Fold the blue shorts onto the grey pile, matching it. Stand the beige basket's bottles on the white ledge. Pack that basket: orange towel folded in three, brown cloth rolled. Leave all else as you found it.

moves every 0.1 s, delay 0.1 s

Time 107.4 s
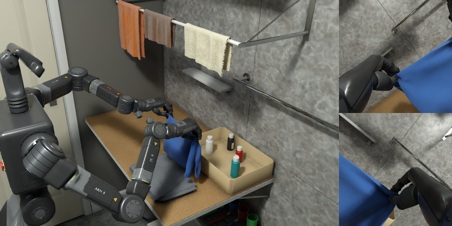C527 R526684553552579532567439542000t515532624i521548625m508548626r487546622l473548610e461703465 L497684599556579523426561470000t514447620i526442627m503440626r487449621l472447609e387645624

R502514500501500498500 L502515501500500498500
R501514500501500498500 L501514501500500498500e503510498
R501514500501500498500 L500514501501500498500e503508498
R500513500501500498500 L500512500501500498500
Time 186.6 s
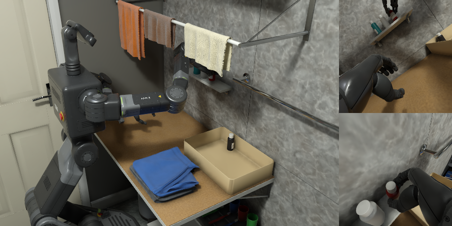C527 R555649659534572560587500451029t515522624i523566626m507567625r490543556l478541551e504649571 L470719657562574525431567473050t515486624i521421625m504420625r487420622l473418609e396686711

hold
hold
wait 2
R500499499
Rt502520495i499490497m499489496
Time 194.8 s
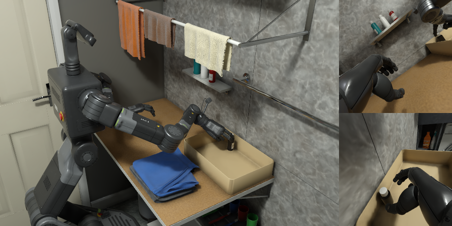C527 R572724618557572539557500418062t515509625i524585625m506585625r490540566l479540559e498684549 L470719656562574525431567473050t515486624i521421625m504420625r487420622l473418609e396686711

R509516508
R509514507
R508511505
R506509505
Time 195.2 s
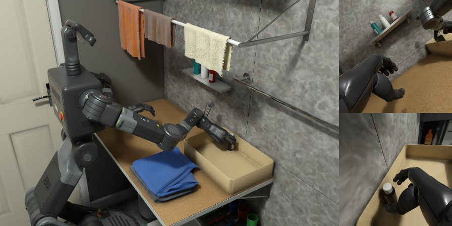C527 R577731621557572539557500418062t515509625i524585625m506585625r490540566l479540559e497686555 L470719656562574525431567473050t515486624i521421625m504420625r487420622l473418609e396686711

R505506503
R502503502
hold
hold
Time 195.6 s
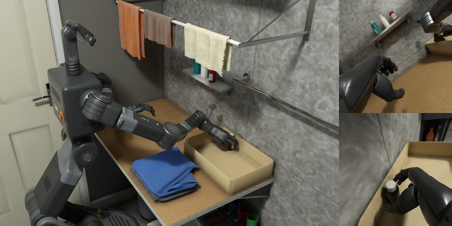C527 R579734623557572540557500418062t515509625i524585625m506585625r490540566l479540559e496687559 L470719656562574525431567473050t515486624i521421625m504420625r487420622l473418609e396686711

hold
Rt500504500i500494500m500495500
hold
Rm500495500
Rt500504500i500495500m500495500
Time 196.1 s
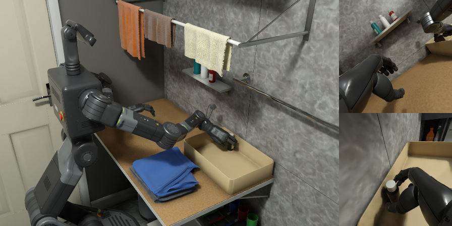C527 R579734623557572539557500418054t515512625i524580625m506581625r490540566l479540559e496687559 L470719656562574525431567473050t515486624i521421625m504420625r487420622l473418609e396686711

Ri500495500m500495500
Rt500503500i500495500m500495500
Rt500504500i500495500m500495500
Rt500504500i500496500m500495500
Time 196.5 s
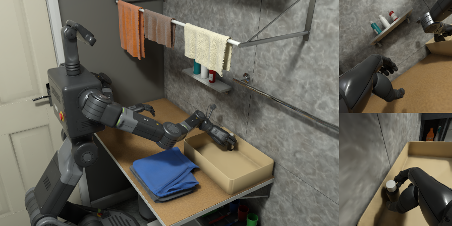C527 R579734623557572539557500418044t515515625i524574625m506575625r490540566l479540559e496687559 L470719656562574525431567473050t515486624i521421625m504420625r487420622l473418609e396686711

Rt500505500i500496500m501495500
Rt500505500i500496500m501495500
Rt500505500i500496500m500495500
Rt500505500i500496500m500494500
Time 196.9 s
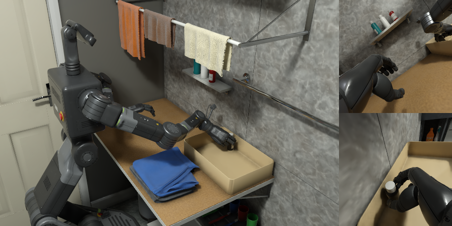C527 R579734622557572539557500418034t515520625i524570625m507569626r490540566l479540559e496687559 L470719656562574525431567473050t515486624i521421625m504420625r487420622l473418609e396686711

Rt500501500i500495500m500499500
Rt500506499i500498500m500497499r500500499
Rt501514497i499496499m499494498r500500497l500500498
Rt501522494i499493497m499491496
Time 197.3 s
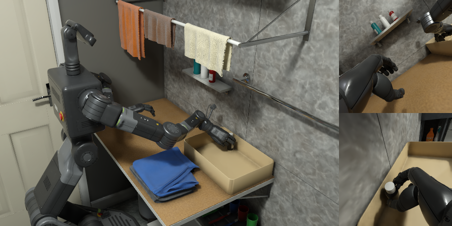C527 R579734622557572539557500418032t515521625i524568626m507568626r490540566l479540559e496687559 L470719656562574525431567473050t515486624i521421625m504420625r487420622l473418609e396686711

Rt502521494i499491497m499490496r500500497l501500497
Rt502521494i499489497m500488495r500500497
Rm500488496r500500497l501501498
Rr500500497l500500498
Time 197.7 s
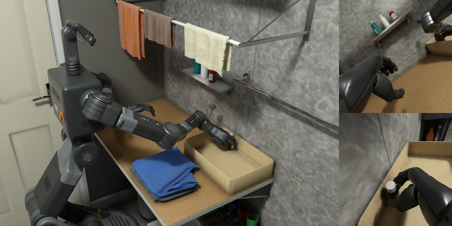C527 R579734623557572539557500418029t515524624i524568625m506568625r490540562l479540556e496687559 L470719656562574525431567473050t515486624i521421625m504420625r487420622l473418609e396686711

Rr500500497l500500498
hold
Rt501521495r500501497l500501498
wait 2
R495487497r499501499l500501498e504494491
R490476494e506491483
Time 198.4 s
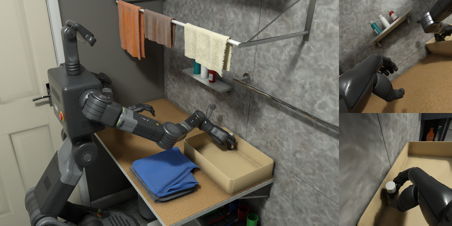C527 R579734622557572539557500418029t515523625i524567625m506567625r490541557l478541552e497686558 L470719656562574525431567473050t515486624i521421625m504420625r487420622l473418609e396686711

R485470491500499500500
R480472489501498500500r500502499
R476474487501498499500
R474475486501498499500
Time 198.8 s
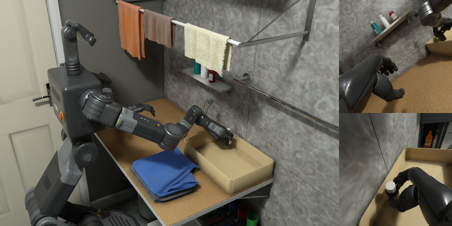C527 R573724619557572540558500418029t515523625i524567625m506567625r490542557l478542551e499684550 L470719656562574525431567473050t515486624i521421625m504420625r487420622l473418609e396686711

R472474486501497499500e501493471
R472474486501497499500e501491473
R475472488500497499500
R480469492501497499500
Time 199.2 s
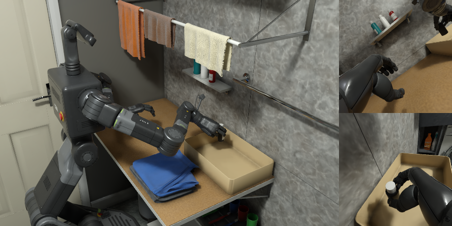C527 R562714614557570543561500421029t515523625i524567625m506567625r490543556l478542551e499682538 L470719656562574525431567473050t515486624i521421625m504420625r487420622l473418609e396686711

R485465497501496499500
R488462500501494498500
R489459504502493498500e504485492
R488457506502493498500e505484496
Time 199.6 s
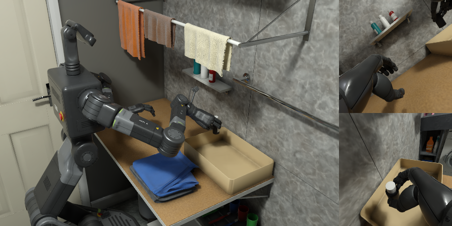C527 R556700612555569548565500424029t515523625i524567625m506567625r490543556l478542551e499678532 L470719656562574525431567473050t515486624i521421625m504420625r487420622l473418609e396686711

R488454509502493498500e506482500
R487453511501493499500e507482503
R488455511501493499500e506483505
R489455512502493498500e506484507
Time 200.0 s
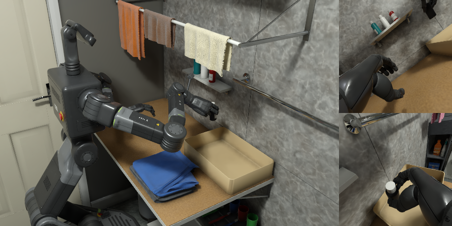C527 R551682615552566555573500431029t515523625i524567625m506567625r490543556l478542551e502671531 L470719656562574525431567473050t515486624i521421625m504420625r487420622l473418609e396686711

R492454513502492498500e506483507
R495454513502492499500e506482508
R498454514502491499500e505482509
R501456515502491499500e505482511
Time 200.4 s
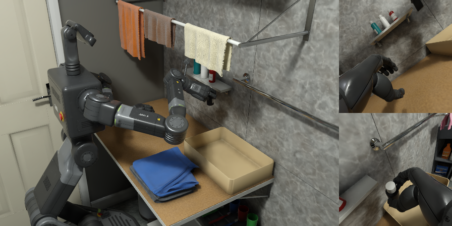C527 R548664621546564562580500440029t515523625i524567625m506567625r490543556l478542551e504664534 L470719656562574525431567473050t515486624i521421625m504420625r487420622l473418609e396686711

R503464517501491499500e504486511
R506474518500493499500e504487513
R512483521499496500500
R518490524497498502500
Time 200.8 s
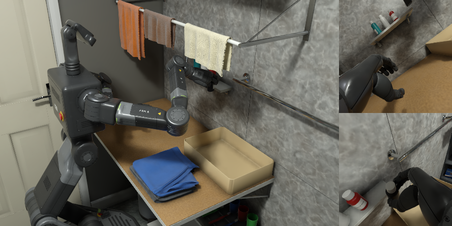C527 R550648629539563568587500450029t515523625i524567625m506567625r490543556l478542551e507656542 L470719656562574525431567473050t515486624i521421625m504420625r487420622l473418609e396686711

R522494525495499502500
R524497524495500502500
R524500522495501503500
R522502518495501503500
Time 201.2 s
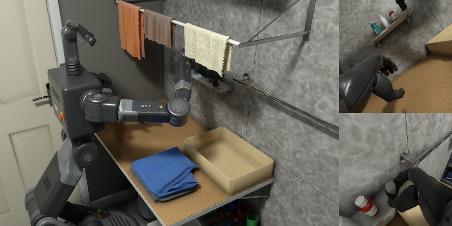C527 R560647639535569564587500451029t515523625i524567625m506567625r490543556l478542551e507652555 L470719656562574525431567473050t515486624i521421625m504420625r487420622l473418609e396686711

R513502510
R505501503499500500500
R500499499
hold
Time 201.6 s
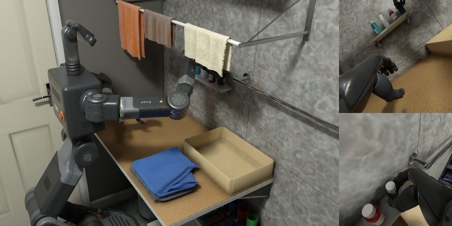C527 R564648643534572561587501451029t515523625i524567625m506567625r490543556l478542551e507650559 L470719657562574525431567473050t515486624i521421625m504420625r487420622l473418609e396686711

hold
R499501500
R499502500
R499503499
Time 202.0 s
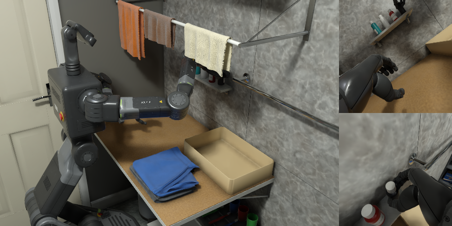C527 R565648643534572561587500451029t515523625i524567625m506567625r490543556l478542551e507651559 L470719656562574525431567473050t515486624i521421625m504420625r487420622l473418609e396686711

R499504499e500500497
R499504499
R499502499
hold
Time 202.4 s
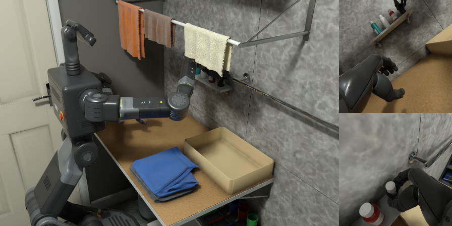C527 R565650643534572561587500451029t515523625i524567625m506567625r490543556l478542551e507651558 L470719656562574525431567473050t515486624i521421625m504420625r487420622l473418609e396686711

hold
R499499500t501511498i499495499m500494498
R499498500t499500500i500499500m500499500
Rt500499500i500501500m500501500
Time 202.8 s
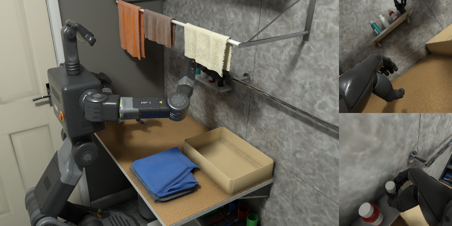C527 R565650643534572561587500451030t516523625i524568625m506567625r490543556l478542551e507651558 L470719656562574525431567473050t515486624i521421625m504420625r487420622l473418609e396686711

Rt500499500i500502500m500502500
Rt500499500i500503500m500503500
Rt500498500i500503500m500503500
Rt499493500i500508500m500509500r500498503l500499503
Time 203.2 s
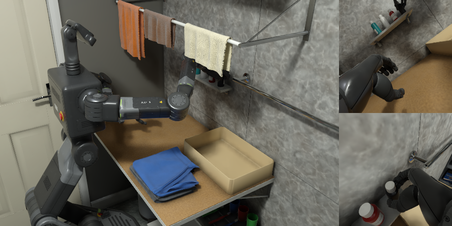C527 R565650643534572561587500451034t516521625i524570625m506570626r490543556l478542551e507651558 L470719656562574525431567473050t515486624i521421625m504420625r487420622l473418609e396686711

Rt499488500i500513500m500513500r500497504
Rt500487500i500514500m500515500r500499505l501498506
Rr500499503l500499503
Rr500500502
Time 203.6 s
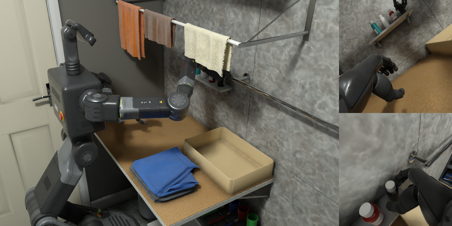C527 R565650643534572561587500451057t515510625i524582625m506582626r490541560l478540554e507651558 L470719656562574525431567473050t515486624i521421625m504420625r487420622l473418609e396686711

R499498499r500500502l500500502
Rr500500502
Ri500501500r500500502
R498499499t500501500r500500502l501500502
Rr500500502
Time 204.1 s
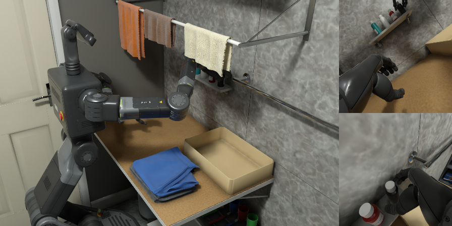C527 R565650643534572561587500451067t515506625i524587625m506587626r490541564l478540558e507651558 L470719656562574525431567473050t515486624i521421625m504420625r487420622l473418609e396686711

Rr500500502
R497498495
R492497488501500499500
R488497481502500498500
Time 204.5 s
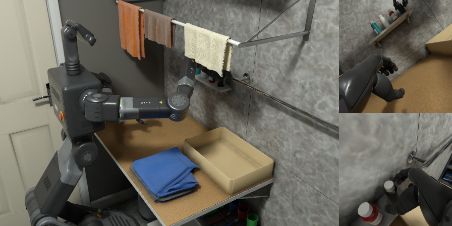C527 R564650642534572561587500451066t515506625i524587625m506587626r490541566l479540559e507651557 L470719656562574525431567473050t515486624i521421625m504420625r487420622l473418609e396686711

R485498475503500498500
R484499470505500498500
R482500466507500497500e496512457
R478503465507499496500e494510456
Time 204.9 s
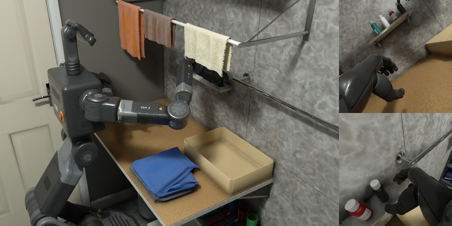C527 R557649629537565566587500451066t515506625i524587625m506587626r490541566l479540559e506656542 L470719656562574525431567473050t515486624i521421625m504420625r487420622l473418609e396686711

R473504469506498496500
R470508475504497498500
R469512481502496499500
R470516487501496500500
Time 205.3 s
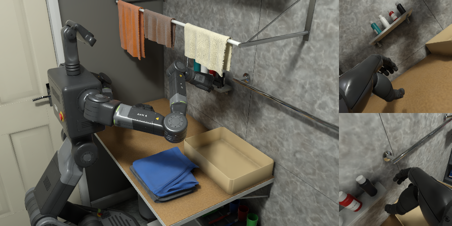C527 R548652619538560571588500453066t515506625i524587625m506587626r490541566l479540559e504660529 L470719656562574525431567473050t515486624i521421625m504420625r487420622l473418609e396686711

R471518491501496500500
R474518495500497500500
R477517497500497500500e494504488
R483512499
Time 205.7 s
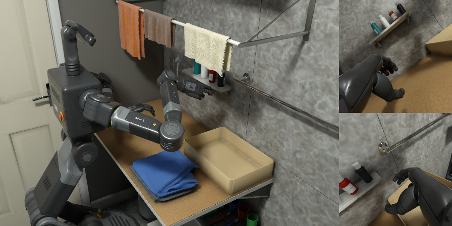C527 R535660615534559573591500458066t515506625i524587625m506587626r490541566l479540559e500664519 L470719656562574525431567473050t515486624i521421625m504420625r487420622l473418609e396686711

hold
R497501500
hold
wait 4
R500499502
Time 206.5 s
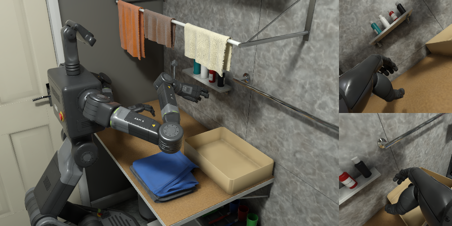C527 R533662615534559574591500458066t515506625i524587625m506587626r490541566l479540559e499664518 L470719656562574525431567473050t515486624i521421625m504420625r487420622l473418609e396686711

hold
R499499501
hold
hold
Le494506499
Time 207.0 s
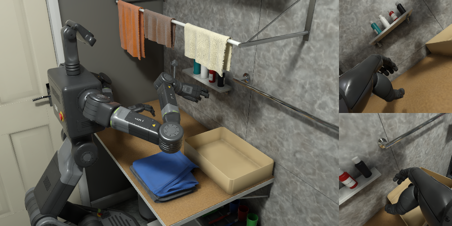C527 R533662616533559574591500458066t515506625i524587625m506587626r490541566l479540559e499664518 L470719656562574525431567473050t515486624i521421625m504420625r487420622l473418609e396686711

Le483517496
Le474525493
Le471527491
Le471527488
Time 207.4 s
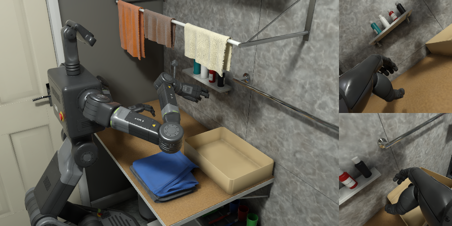C527 R534662615533559574591500458066t515506625i524587625m506587626r490541566l479540559e499664518 L470719656562575525431567473050t515486624i521421625m504420625r487420622l473418609e390692710

L499499500e472526486
Le473525484
Le473525482
Le474524480
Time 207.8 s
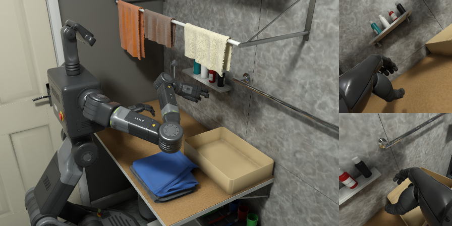C527 R533662615533559574591500458066t515506625i524587625m506587626r490541566l479540559e499664518 L469718656562575525431567473050t515486624i521421625m504420625r487420622l473418609e379703704

Le474523477
Le475522474
Le476522472
Le477521470
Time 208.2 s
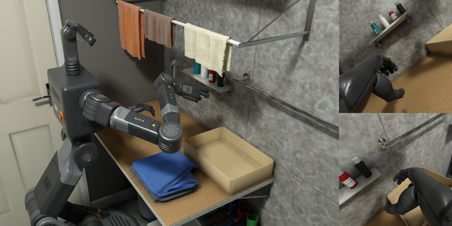C527 R533662615534559574591500458066t515506625i524587625m506587626r490541566l479540559e499664518 L469718656562575525430567473050t515486624i521421625m504420625r487420622l473418609e368712695

Le478519468
Le485512477
hold
hold
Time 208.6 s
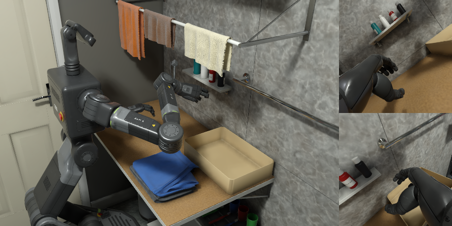C527 R533662615534559574591500458066t515506625i524587625m506587626r490541566l479540559e499664518 L469718656562575525431567473050t515486624i521421625m504420625r487420622l473418609e360720683

hold
hold
L502499501500501499500
L506498500501502499500e501501499
